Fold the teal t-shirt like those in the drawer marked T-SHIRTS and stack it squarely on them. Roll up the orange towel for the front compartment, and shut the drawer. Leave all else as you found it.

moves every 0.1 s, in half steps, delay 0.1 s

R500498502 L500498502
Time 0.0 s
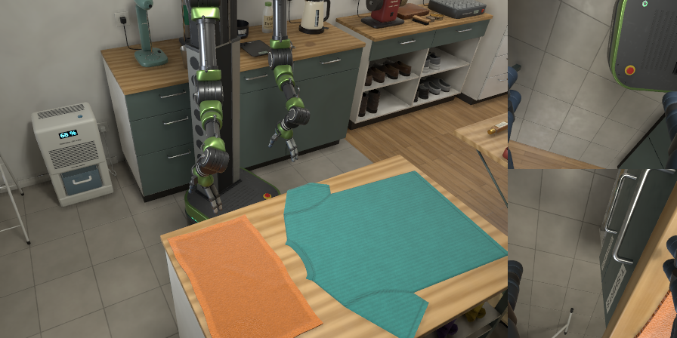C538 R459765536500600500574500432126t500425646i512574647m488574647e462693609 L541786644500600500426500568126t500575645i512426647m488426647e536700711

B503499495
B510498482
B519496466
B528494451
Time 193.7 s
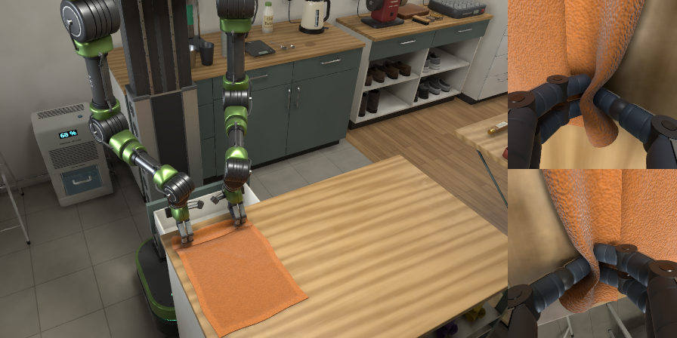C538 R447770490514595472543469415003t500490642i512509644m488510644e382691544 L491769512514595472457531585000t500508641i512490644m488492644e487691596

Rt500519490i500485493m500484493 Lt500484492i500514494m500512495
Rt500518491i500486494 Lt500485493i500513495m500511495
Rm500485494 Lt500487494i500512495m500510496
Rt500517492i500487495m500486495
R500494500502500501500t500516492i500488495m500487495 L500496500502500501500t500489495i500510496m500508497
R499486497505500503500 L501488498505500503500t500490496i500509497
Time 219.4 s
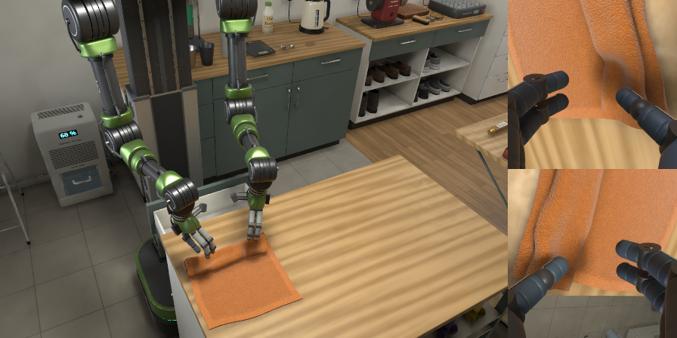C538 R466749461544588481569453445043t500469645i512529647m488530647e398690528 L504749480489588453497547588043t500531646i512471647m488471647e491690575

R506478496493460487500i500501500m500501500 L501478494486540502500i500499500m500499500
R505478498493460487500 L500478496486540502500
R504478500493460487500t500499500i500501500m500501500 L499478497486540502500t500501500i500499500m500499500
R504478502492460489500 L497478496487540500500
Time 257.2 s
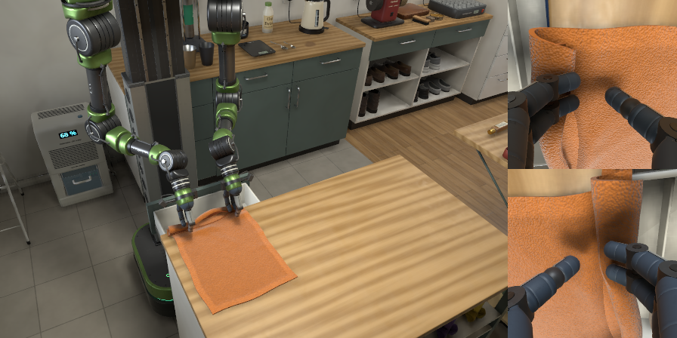C538 R449764502507599486456516588022t500480645i512519646m488519646e366711573 L489764522507599486544484412022t500520646i512481647m488481647e478711631

hold
L498500504
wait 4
R499498502498500499500 L499502502496500498500
L498506504491500495500
R499500502496500498500 L498508504488500494500
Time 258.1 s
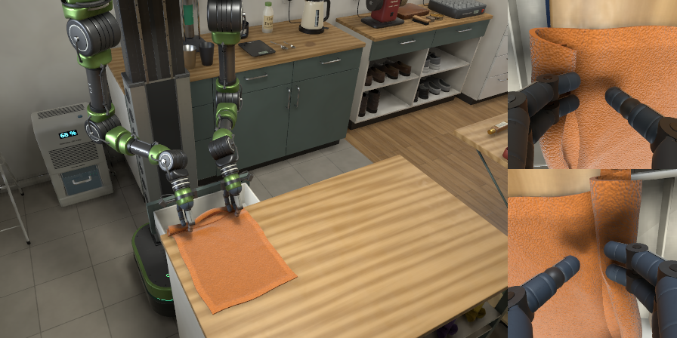C538 R449764502507599486456516588022t500480645i512519646m488519646e365711574 L489764522508599485544484412022t500520646i512481647m488481647e478711632

R497500501496500498500 L496506503488500494500t500499500i500501500m500501500
R496500503496500498500t500503499i500498499m500498499 L500502500491500495500t500496499i500503499m500503499
R498500504496500498500t500502500i500499500m500498500 L502502496493500496500t500498500i500502500m500502500
Rt500502500i500499500 L504500493t500497499i500502499m500503499
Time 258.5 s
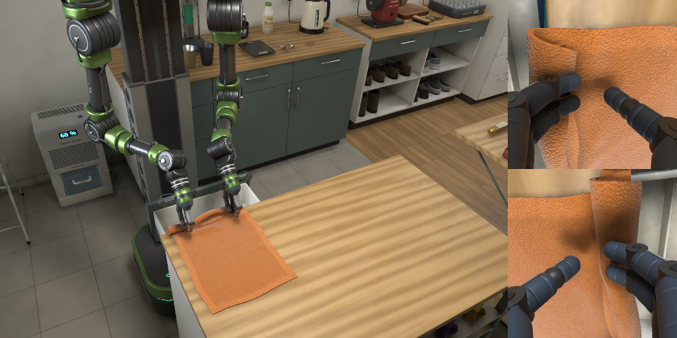C538 R448764502508598484456518588020t500481645i512518646m488519646e364710574 L488765522511597479544477413019t500518645i512482646m488483646e479710635

R499498502496500498500i500499501 L505500489496500498500t500499500i500501500m500501500
R499498502t500502500i500499500m500499500 L505498489496500498500t500498499i500502499m500502499
R498498504t500500501i500499500 L505498491t500500501i500501501m500500501
R498498504504500502500t500502499i500498499m500498499 L502496496504500502500t500498500i500501500m500501500
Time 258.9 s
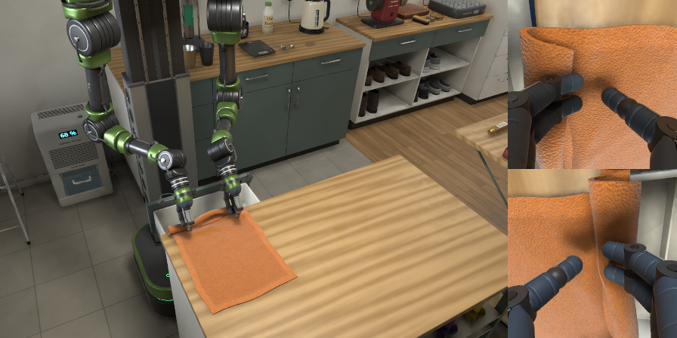C538 R449764502509598482456520588017t500483645i512517646m488517646e363710575 L489765520512597477543474414015t500517645i512484646m488484646e479710634

R498496504511500505500t500499500i500501500m500501500 L500492500514500507500t500500501i500500501
R498492504516500508500t500499500i500500501m500499500 L498486504521500511500
R499490502518500509500t500499501i500500501m500500501 L497482505523500512500
R498490504518500509500 L496484507525500513500i500501500
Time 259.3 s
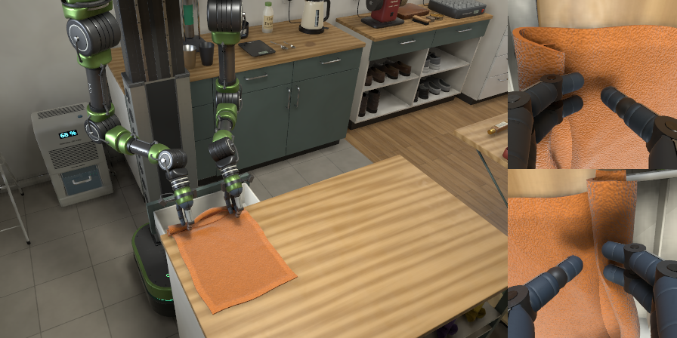C538 R448763503506599488456513589018t500482645i512517647m488517646e365711574 L489764520508598485544483412015t500517646i512484647m488485646e478711631

R497490505516500508500 L495486509523500512500
R496492507514500507500 L493490514520500510500
R495494511512500506500 L489492517514500507500i500499500m500499501
R493496514511500505500 L489496521512500506500i500499500
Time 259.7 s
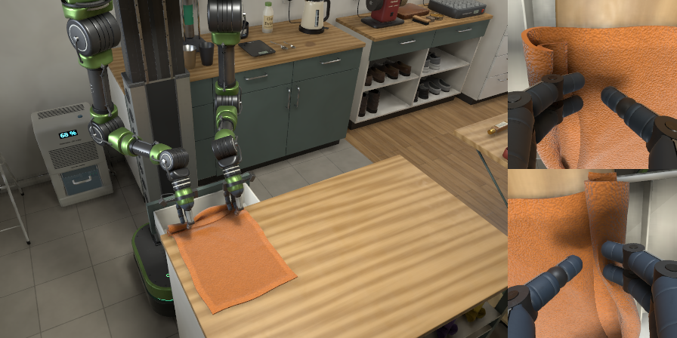C538 R448762504501600497455503589017t500482646i512517647m488517647e369711572 L488762522502600497545497411015t500517646i512485647m488485646e478712626

R494498517509500505500 L488498523511500505500t500501500m500499500
R492498516509500505500 L489498521509500505500
R493500514509500505500t500499500i500501500m500501500 L490500520509500505500t500502500i500499500m500499500
R494500512 L492500516
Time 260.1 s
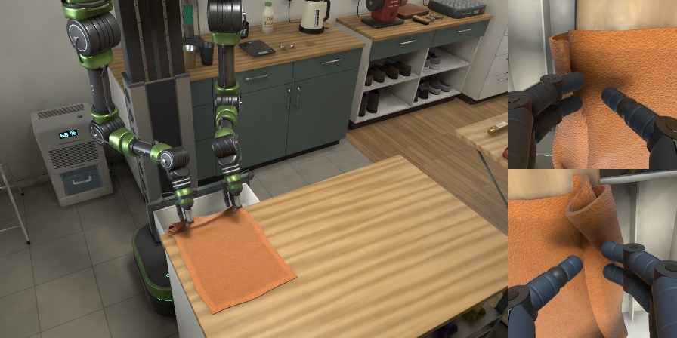C538 R447762506498600503455497589017t500482646i512517647m488517647e370711571 L487762525498600503545503411017t500517646i512484647m488484646e478712625

R495502511t500498500i500502500m500502500 L493502514t500502500i500498500m500498500
R495506511 L494506512i500498500m500498500
R495508511t500498500i500502500m500502500 L494510512t500502500i500497500m500497500
R495512509498500499500i500502500 L495512511498500499500
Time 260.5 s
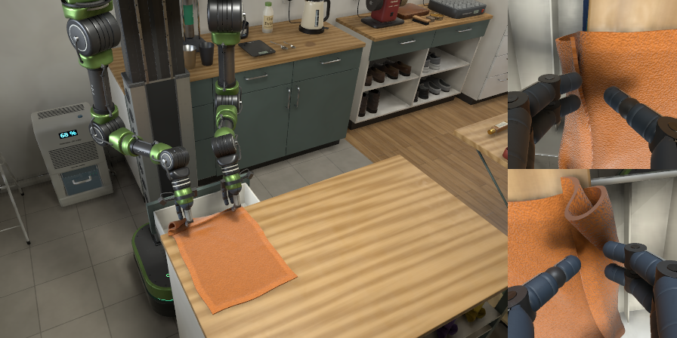C538 R446763508497600505455494589021t500480646i512518647m488518647e370711571 L486763527497600505545506411020t500519646i512482647m488482647e478712626

R496514507t500498500i500503500m500502500 L496516507t500502500i500498500m500497500
R497518505i500502500m500502500 L497518505
R497518505 L497518505i500499500m500499500
R498514504 L498512504
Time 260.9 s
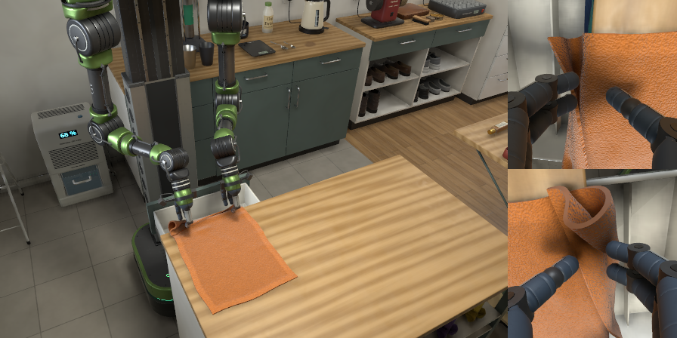C538 R445765509498600504455495589025t500478646i512521647m488520647e368711572 L485765529498600504545505411025t500521646i512480647m488479647e478711628

hold
R499502502
hold
hold
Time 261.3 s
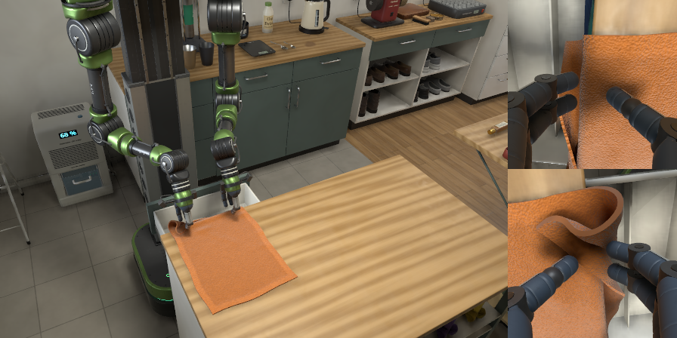C538 R445767509498600504455495589026t500478646i512521647m488521647e368711572 L485767529498600504545505411025t500522646i512479647m488479647e478711628

hold
hold
hold
hold
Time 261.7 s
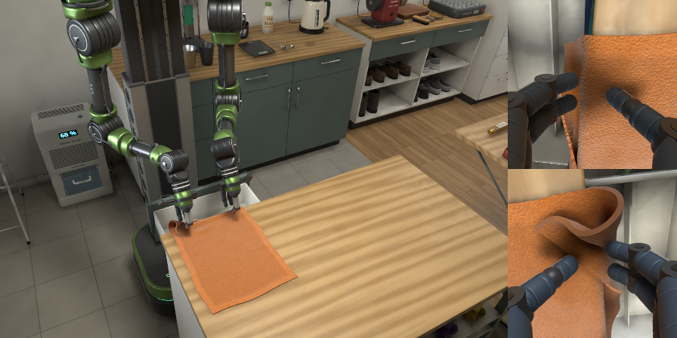C538 R445767509498600504455495589026t500478646i512521647m488521647e368711572 L485767529498600504545505411025t500522646i512479647m488479647e478711628

hold
hold
hold
hold
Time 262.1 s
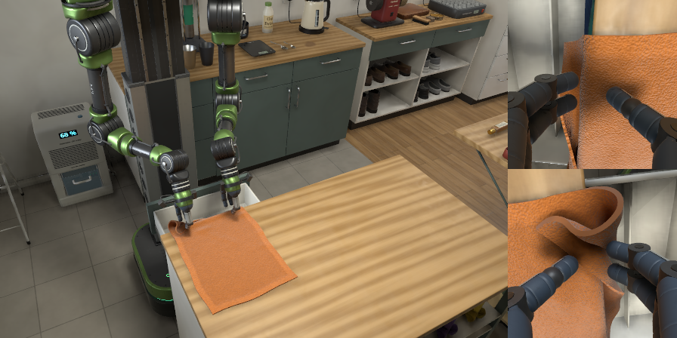C538 R445767509498600504455495589026t500478646i512521647m488521647e368711572 L485767529498600504545505411025t500522646i512479647m488479647e478711628

hold
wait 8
R498498504504500502500 L500502500504500502500
R495498504507500504500 L500506500509500505500
R495500504509500505500 L501508498512500506500
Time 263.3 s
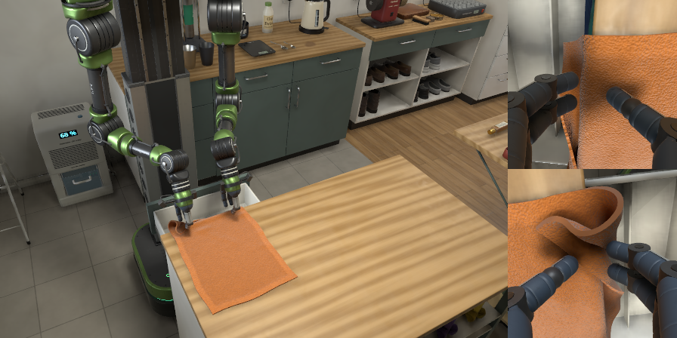C538 R445767509497600505455495589026t500478646i512521647m488521647e368711572 L485767529498600505545505411025t500522646i512479647m488479647e478711628

R494500504511500505500 L501506498514500507500t500501500
R493500505511500505500 L501506498516500508500
R492500507512500506500 L500504500514500507500
R488500510 L500500500511500505500
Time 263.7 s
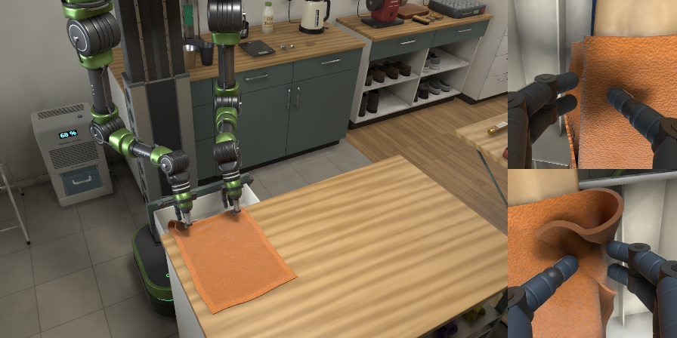C538 R444767510495599510456488589026t500478646i512521647m488521647e370711571 L485768528494599513545514412026t500522646i512479647m488479647e477712623

R488500510507500504500 L499500502
R486500513
R485500512t500499500
R484500514502500501500
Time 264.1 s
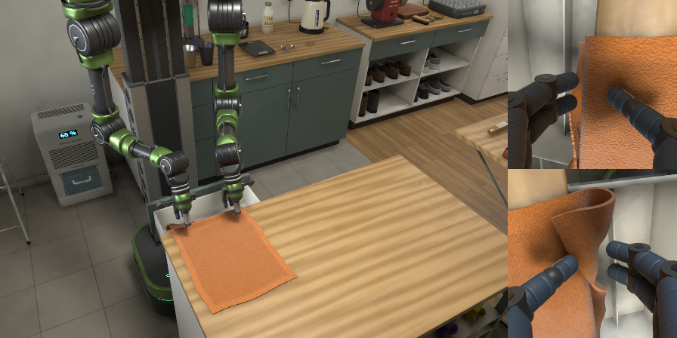C538 R442767511492599515456483588026t500478646i512521647m488521647e371712571 L485768528491598517544519412026t500522646i512479647m488479647e477712620

R482500513504500502500
R481500515
R480502517504500502500
R478502520
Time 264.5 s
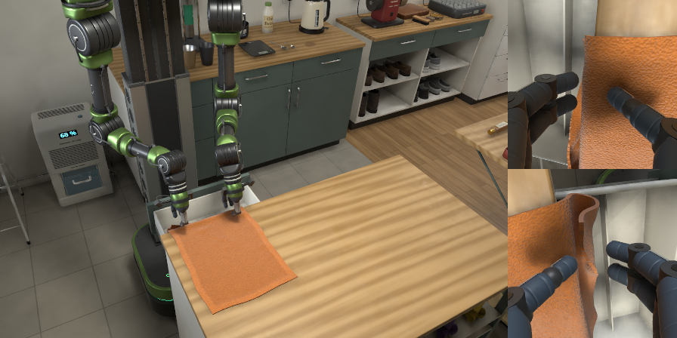C538 R440767513491598517456481588027t500477646i512521647m488521647e369711573 L485768528491598517544519412026t500522646i512479647m488479647e477712620

R478502520
R484500514502500501500 Lt500500499
hold
hold
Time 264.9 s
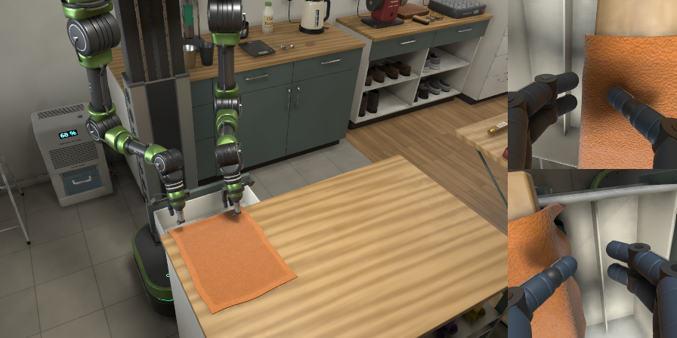C538 R436768516491598518456480588027t500477646i512521647m488521647e366711575 L485768528491598517544519412026t500522645i512479647m488479647e477712620

hold
hold
Lt500501501
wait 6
R501488503496500498500t500501500 L499490502496500498500t500500501
R504478502493500496500m500499500 L500480500493500496500
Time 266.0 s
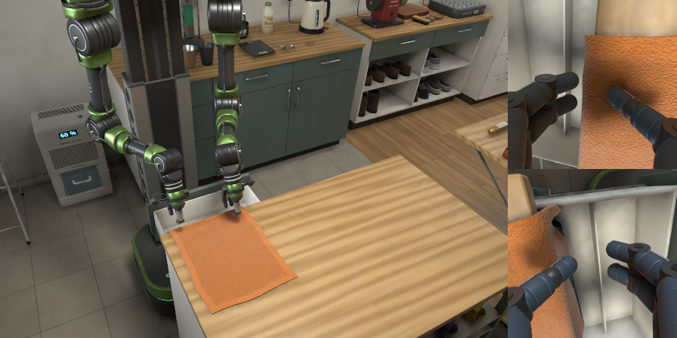C538 R436768516491598518456479588027t500477646i512521647m488521647e366711575 L485768528491598517544519412026t500522645i512479647m488479647e477712620

R506470501491500495500 L500474496491500495500t500499500
R508468497489500495500i500499500 L501470494491500495500i500501500m500501500
R510468494489500495500 L503470490491500495500
R514470491489500495500 L504470488491500495500
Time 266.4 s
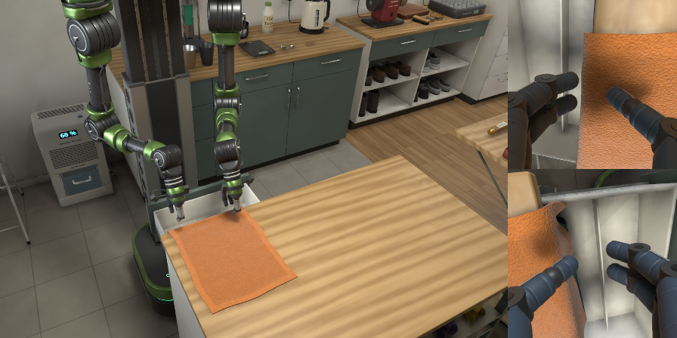C538 R437764516493599514456484588025t500478646i512521647m488520647e364710576 L485765528493599513545515412026t500522646i512479647m488479647e477712622

R516472486491500495500 L508468480491500495500
R522472480491500495500 L514466469491500495500
R529470465493500496500 L525462452491500495500
R537470454493500496500 L533462436491500495500
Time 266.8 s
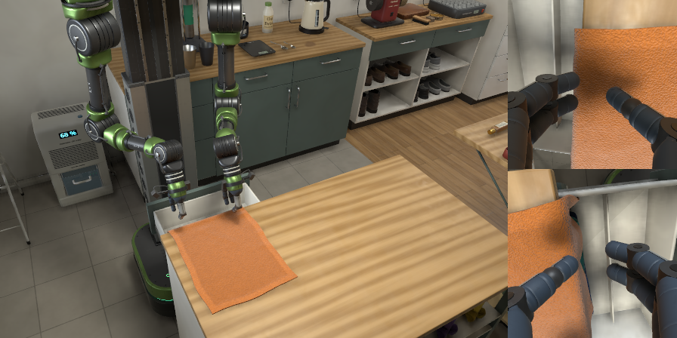C538 R440759513496600508455491589025t500478646i512520647m488520647e365710575 L487760524496600508545509411024t500522646i512480647m488480647e478712621

R544470440493500496500 L541462420491500495500
R550470429493500496500 L546462409491500495500
R554470420493500496500 L549464404491500495500
R555472414491500495500 L550468402491500495500
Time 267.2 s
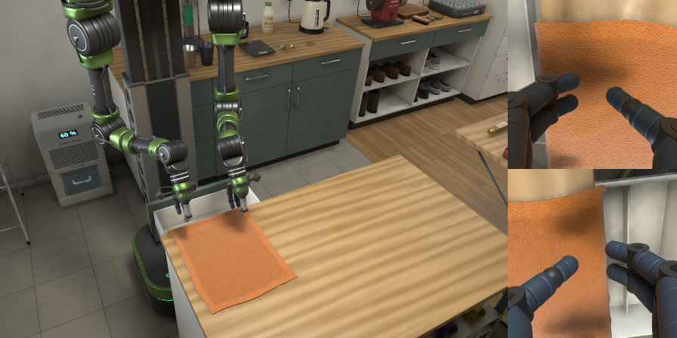C538 R447754504498600505455495589025t500478646i512520647m488520647e373712569 L493754512498600503545504411024t500522646i512480647m488480647e478712610

R557476410491500495500 L549474404491500495500
R556480408491500495500 L546480409491500495500
R555484407493500496500 L543488416491500495500
R553488406493500496500 L540494422491500495500
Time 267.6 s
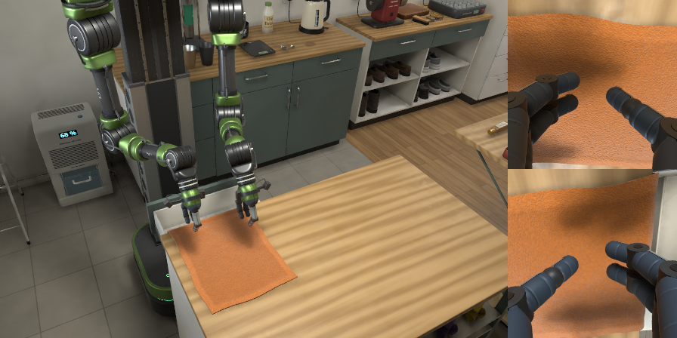C538 R456750489500600500455500589025t500478646i512520647m488520647e384712560 L501749495500600499545499411024t500522646i512480647m488480647e481710596

R550492407491500495500 L537496427491500495500
R547494407491500495500 L536498429491500495500
R547496407491500495500 L534498430493500496500
R549498404491500495500 L536500431493500496500
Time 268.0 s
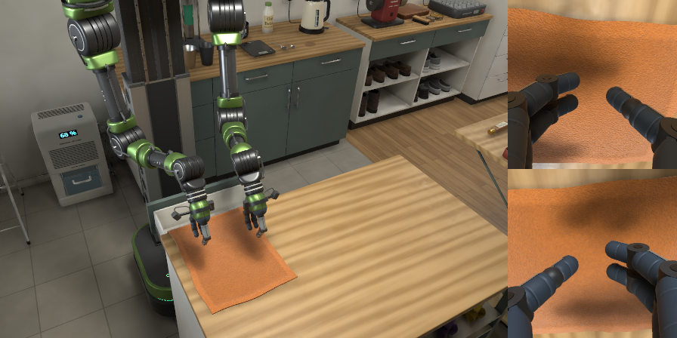C538 R465749473502600496455504589025t500478646i512520647m488520647e395710550 L508749482503600494545494411024t500522646i512480647m488480647e483707585

R549500399491500495500 L536500431493500496500
R550500398489500495500 L536500431493500496500
R551500396489500495500 L533500431493500496500
R551500400491500495500 L530500437493500496500
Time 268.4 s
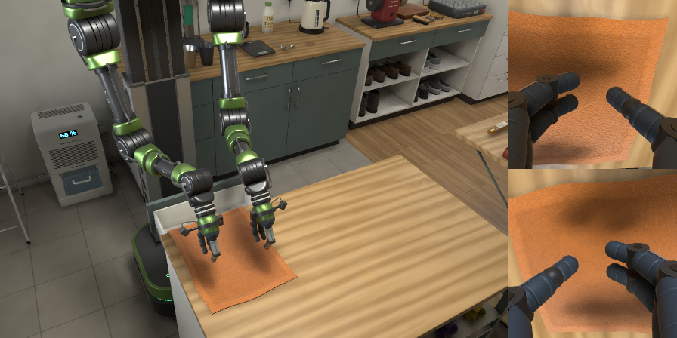C538 R474749456504600492455509589025t500478646i512520647m488520647e404705539 L514749470505600491545490411024t500522646i512480647m488480647e486703575

R536500429493500496500 L522500457
hold
hold
hold
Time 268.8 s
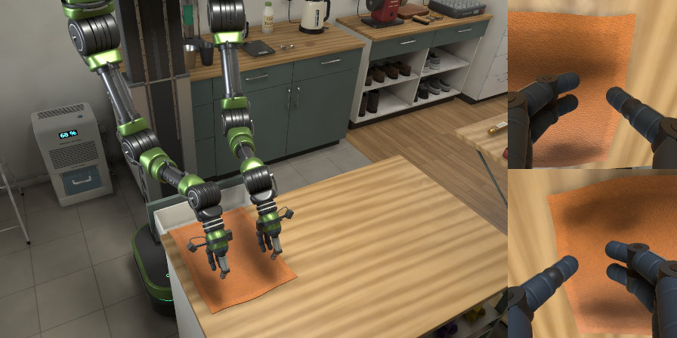C538 R480750442506599488455513589025t500478646i512520647m488520647e411700529 L518750461506599489545487411024t500522646i512480647m488480647e488699568

L498496504498500499500
L499498502
R500504500 L500504500
R500516500e503514495 L500516500e502516496
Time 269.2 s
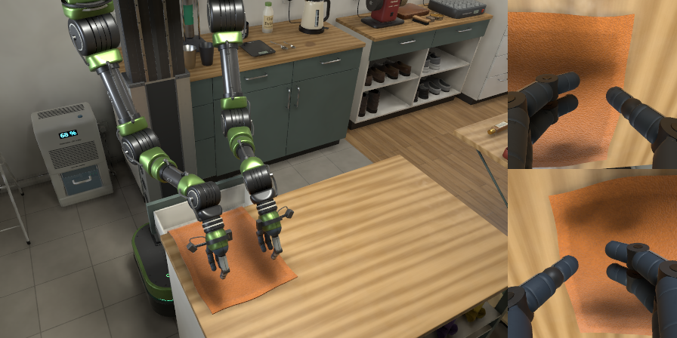C538 R480749442506599487456514588025t500478646i512520647m488520647e411700529 L518749461506599488545486412024t500522646i512480647m488480647e488699568

R499534502e502534496 L499534502e502534496
R499552502e502548496 L498552504e501550498
R499562502e502552496 L499562502e501554498
R499562502e502552496 L499562502e502552496
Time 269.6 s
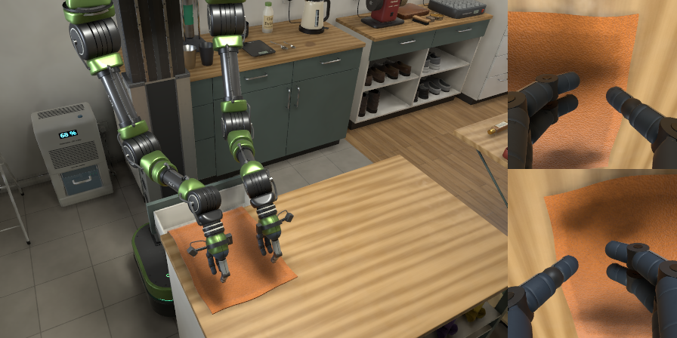C538 R480754442506599487456514588025t500478646i512520647m488520647e411704529 L518754461506599488545486412024t500522646i512480647m488480647e488704568

R499556502e502552496 L499556502e502552496
R499542502e502552496 L499542502e502552496
R499524502e502538496 L499524502e502538496
hold
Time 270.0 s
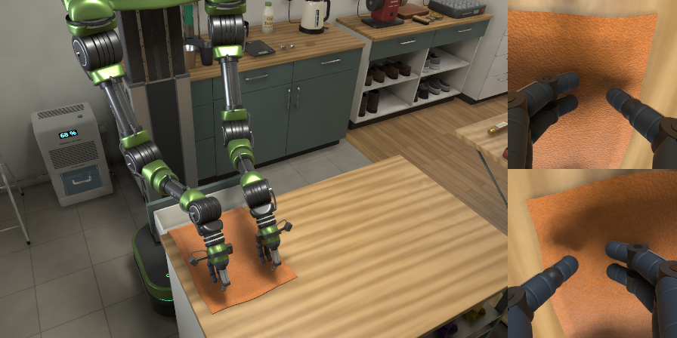C538 R480764442506599487456514588025t500478646i512520647m488520647e411713529 L518764461506599488545486412024t500522646i512480647m488480647e488713568

hold
hold
hold
R499506502 L499504502
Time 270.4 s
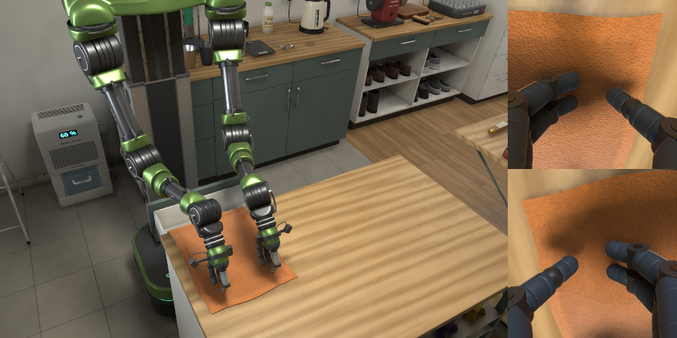C538 R480765442506599487456514588025t500478646i512520647m488520647e411716529 L518766461506599488545486412024t500522646i512480647m488480647e488716568

R499512502502500501500 L500510500
R499514502 L500514500502500501500
R500514500502500501500 L500514500
R500510500502500501500 L500510500
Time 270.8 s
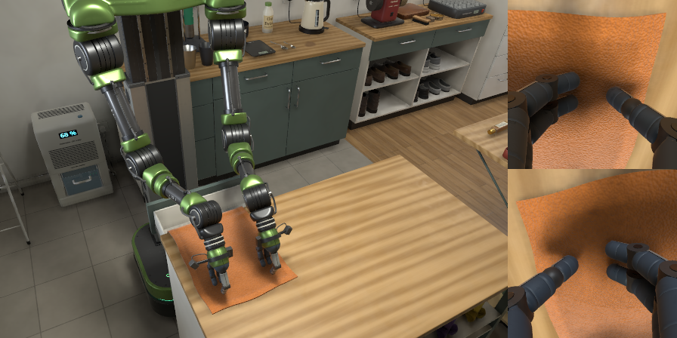C538 R481767442506599488456513589025t500478646i512520647m488520647e411716529 L519767461506599488545487412024t500522646i512480647m488480647e488716568

R500508500 L500506500
R502504496502500501500 L502504496
R505502491 L505502491
R508500484 L508500484
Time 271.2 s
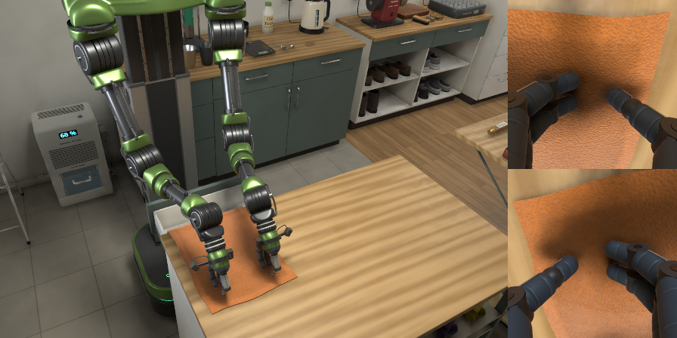C538 R481769442505599489455512589025t500478646i512520647m488520647e412715528 L519769461506599489545487411024t500522646i512480647m488480647e488715567

R512500477 L512500477
R515500470 L515500472
R516500468 L516500468
R516500468i500500499 L516498468
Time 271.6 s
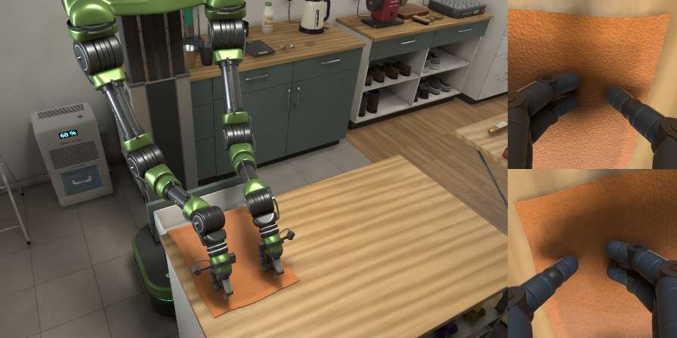C538 R483769437505599490455512589025t500478646i512520647m488520647e414713525 L521769457506599489545487411024t500522646i512480647m488480647e490713563

R515500470 L515498470
R515500472 L515498472500500500500
R512500472 L514498473
R511500474m500499499 L513498475
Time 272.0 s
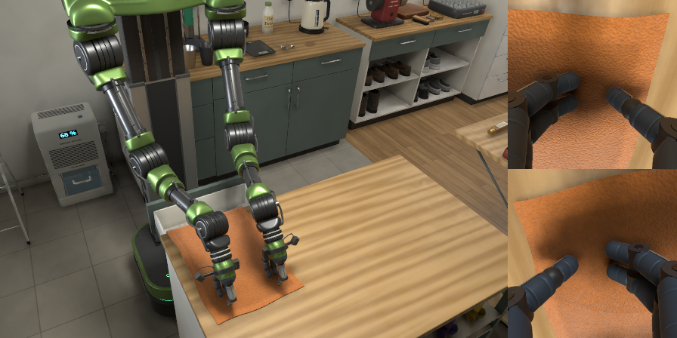C538 R486769432505599490455511589025t500478646i512520646m488520647e418708520 L524769451506599489545488411024t500522646i512480647m488480647e492708558

R510500476 L512498477i500500499
R512500477i500500501 L512500477
R512498477 L512498477
R512498477 L512498477
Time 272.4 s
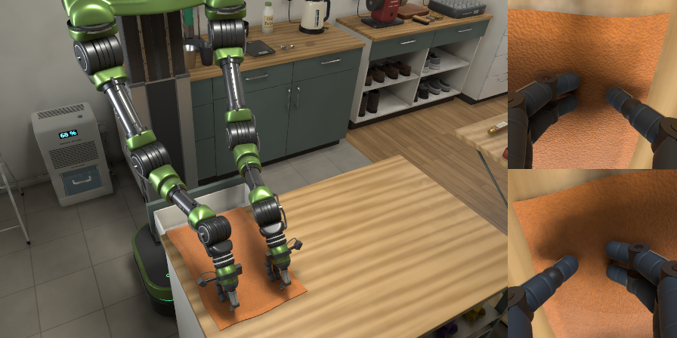C538 R488769428505599490455511589025t500478646i512520646m488520646e421704516 L526769447506599489545488411024t500522646i512480646m488480647e493703552

R512500477m500500501 L511500479i500500501
R511500479 L511498479
R511500479i500499500 L510498480
R508500480 L510498480
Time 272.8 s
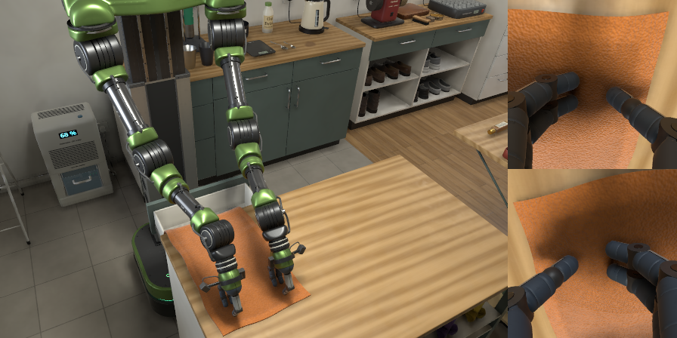C538 R490769424505599490455512589025t500478646i512520647m488520647e424698511 L528769443506599489545488411025t500522646i512480647m488480647e495698547

R507500481 L510498480
R506500488
hold
R500500500
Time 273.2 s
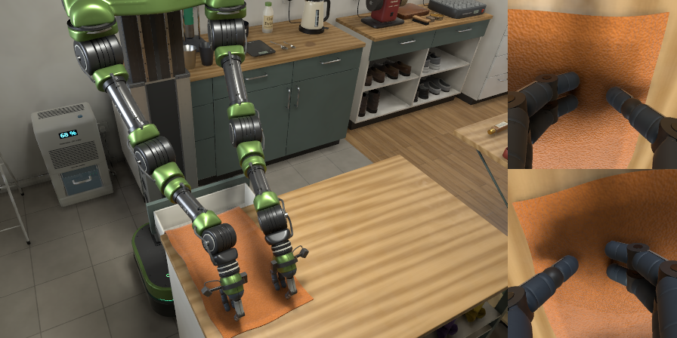C538 R491769421505599490455511589025t500478646i512520647m488520647e427692507 L529769440506599489545488411025t500522646i512480647m488480647e497692542

Lm500501500
Li500500499m500501499
hold
hold
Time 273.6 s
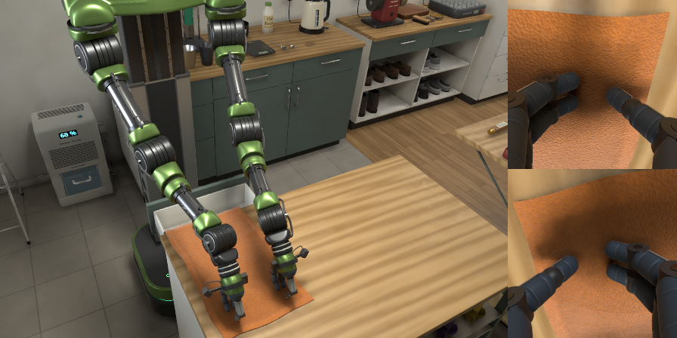C538 R492769420505599489455512589025t500478646i512520647m488520647e428691506 L529769440506599489545488411024t500522646i512480646m488480646e497691542

hold
Li500500501
hold
Lm500500501
Ri500500501
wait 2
R495488509i500501500m500501500 L495484509i500499500m500499500
R493474514498500499500i500502500 L493472514498500499500t500501500i500498500m500498500
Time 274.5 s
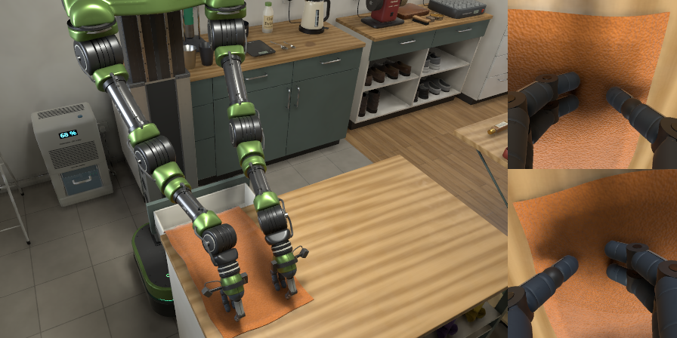C538 R492769420505599489455512589024t500478646i512520647m488520647e428691506 L529769440506599489545488411024t500522646i512480647m488481647e497691542

R488466523 L488464523
R485460528496500498500t500499500m500501500 L487460529496500498500m500498500
R480462539m500501500 L480462539
R475464548t500498500i500501500m500502500 L475464548t500501500i500499500
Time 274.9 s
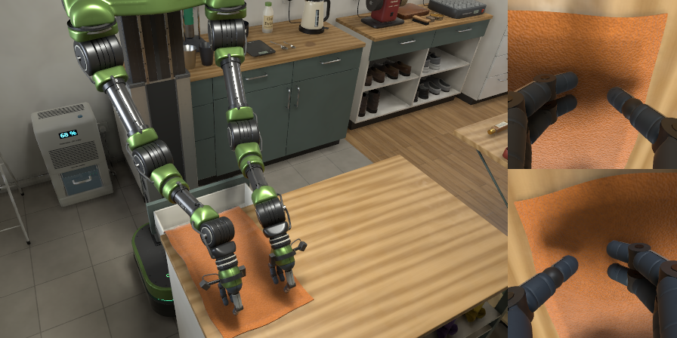C538 R490764424506599488456513589026t500478646i512521647m488521647e424699511 L528763443506599488545486412027t500522646i512479647m488479647e495699548

R467466560 L467466560m500499500
R460466569t500498500i500502500m500502500 L460468569t500502500i500498500m500498500
R452466581 L450468580
R447468590 L445470586t500502500i500498500
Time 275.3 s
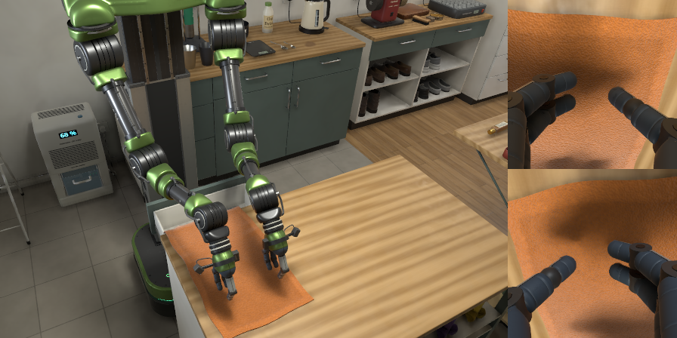C538 R485758433506599488456514589030t500476646i512523647m488523647e418709520 L522758452506599487545485412029t500524646i512477647m488477647e491709558

R445472593m500501500 L442472592
R446476596t500498500i500502500m500502500 L443476594t500502500i500498500m500499500
R447482594 L444482592
R447488590 L445488589m500498500
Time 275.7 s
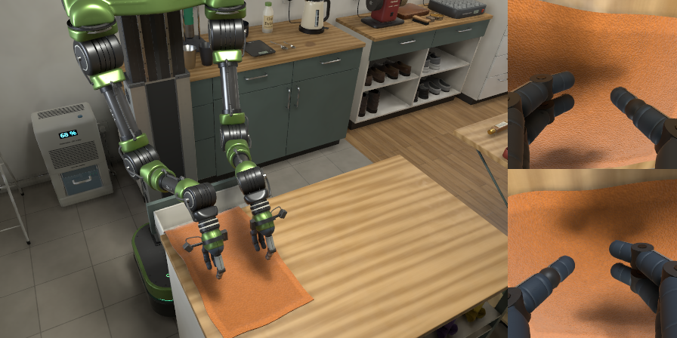C538 R476754449506599487456514589033t500475646i512524647m488524647e408718532 L513753467507599487545485412033t500526646i512475647m488476647e486718572

R449494586496500498500 L447494585498500499500
R453498584495500497500i500501500m500501500 L448500584495500497500t500501500i500499500
R453502584491500495500 L451502583491500495500
R454504582491500495500t500499500 L449504582491500495500m500499500
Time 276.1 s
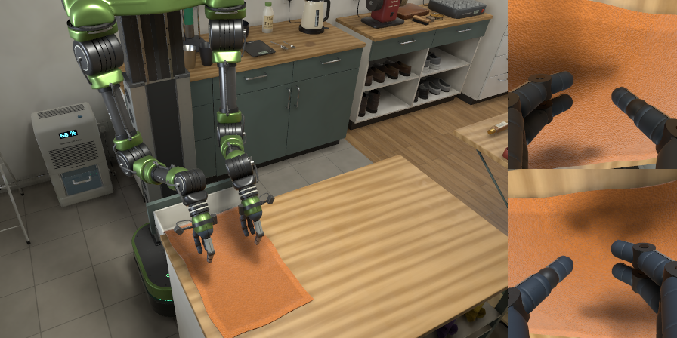C538 R468753463508599485456516588035t500474646i512525647m488526647e399724544 L504753481508599485545483412035t500527646i512474647m488474647e482724586

R452506581489498495500 L452506581489500495500
R454506582489500495500t500499499i500501499m500501499 L450508580489500495500t500501500i500499500m500499500
R453508579489500495500 L453510579489500495500
R455508578489500495500t500499500i500502500m500502500 L454510577489500495500t500501500m500499500
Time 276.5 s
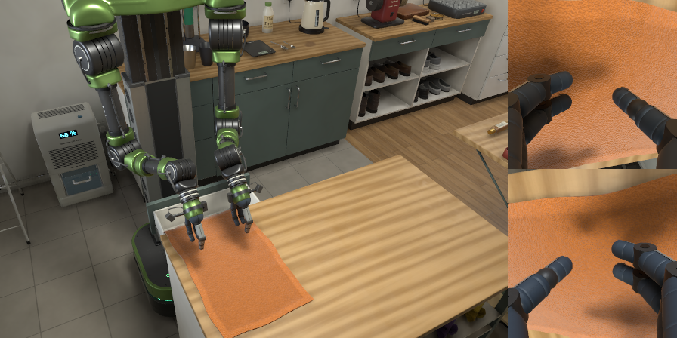C538 R460754476511597479456523587036t500473646i512526647m488526646e387728558 L496754495511597479544476413037t500528646i512474647m488474647e478728602

R456510577491500495500t500499500 L455510574489502495500
R460510574489500495500t500498500 L456510572491502495500t500501500i500499500m500499500
R463512569489500495500t500499500i500501500 L461512568491500495500
R464512565489500495500 L464512565491500495500
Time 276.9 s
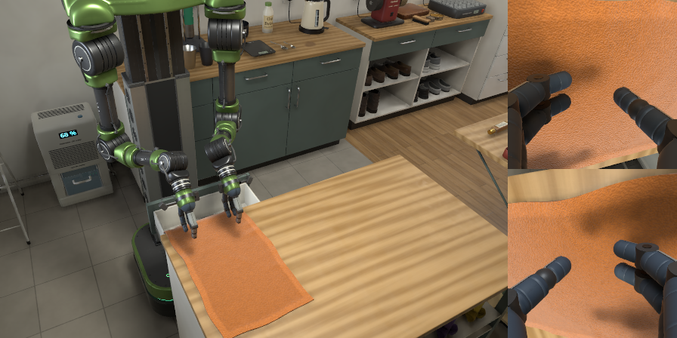C538 R453755489514595473457530585039t500471645i512527647m488528647e373728569 L489755507514595473543470415038t500528646i512473647m488473647e478728619

R466512561491500495500 L468514562489500495500
R469514561491500495500 L469514561489500495500
R469516561491500495500 L469516561491500495500
R470518559491500495500 L470518559490500497500
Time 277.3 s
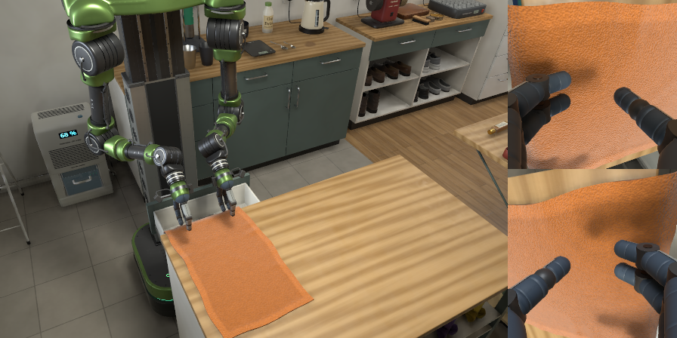C538 R447758499516593468458536583040t500471645i512528647m488528647e361726576 L483758517517593467542463417039t500529646i512473647m488473647e481727632

R471518557491500495500 L473520558493500496500
R473520553491500495500 L474520556491500495500
R475522548491500495500 L475520548491500495500
R478522543491500495500 L478522543491500495500
